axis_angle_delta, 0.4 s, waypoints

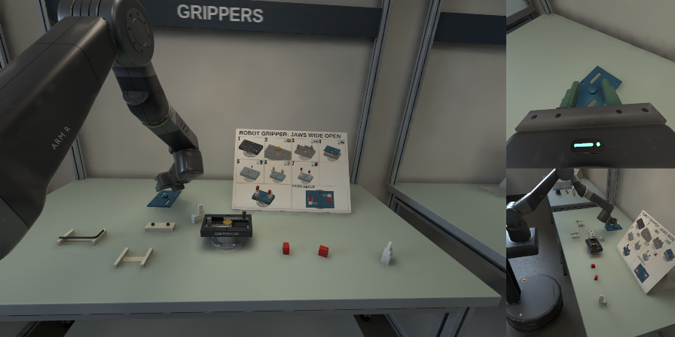R 769 43 57, 57 59 -57, 72 -70 0, 43. Base. Camera -1 -278 396, 95 0 -32, 1 -100 4

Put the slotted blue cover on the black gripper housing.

position: 0.8 0.8 -2.8; rotation: -0.34 -0.94 0.06 0.1; gripper: 3.5
base: 0.0 0.0 0.0
